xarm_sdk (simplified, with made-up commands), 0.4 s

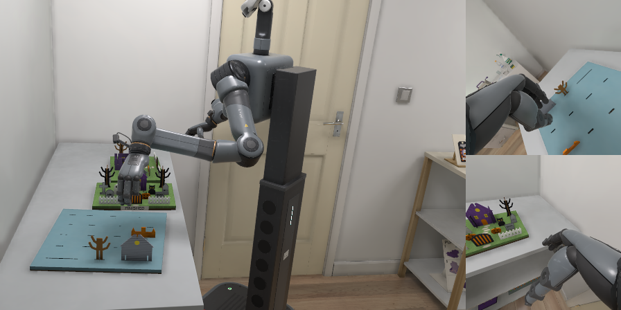R 431 -110 77, -10 52 -85, 99 2 -10, 96, tips 17 -13 122, 29 106 123, 6 107 125, -18 107 121. L 88 685 171, -2 2 -100, 45 -89 -3, 21, tips 17 -28 124, 25 -66 125, 6 -65 125, -13 -40 67. Base. Camera -811 1639 764, 47 -82 -32, -85 -52 9
right.set_servo_cartesian([430.8, -109.7, 77.5, -173.0, -31.4, 87.6])
right.set_gripper_position(850)
right.move_thumb(16.9, -12.7, 121.9)
right.move_index(29.1, 106.0, 123.5)
right.move_middle(5.6, 107.0, 124.6)
right.move_ring(-18.0, 106.8, 121.1)
left.set_servo_cartesian([88.0, 685.3, 170.9, -178.3, 0.2, 26.7])
left.set_gripper_position(190)
left.move_thumb(16.7, -27.7, 123.8)
left.move_index(25.2, -65.9, 124.8)
left.move_middle(5.6, -65.4, 124.6)
left.move_ring(-13.1, -40.3, 66.6)
base.move(0.0, 0.0, 0.0)

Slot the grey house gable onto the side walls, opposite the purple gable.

right.set_servo_cartesian([430.7, -109.7, 77.7, -173.0, -31.2, 87.5])
right.move_thumb(16.8, -12.7, 121.9)
left.set_servo_cartesian([14.8, 728.3, 142.3, -178.1, 0.1, 35.1])
left.set_gripper_position(191)
left.move_thumb(16.5, -27.3, 123.5)
left.move_index(25.6, -66.7, 124.8)
left.move_middle(5.6, -65.9, 124.7)
left.move_ring(-13.3, -40.5, 66.5)
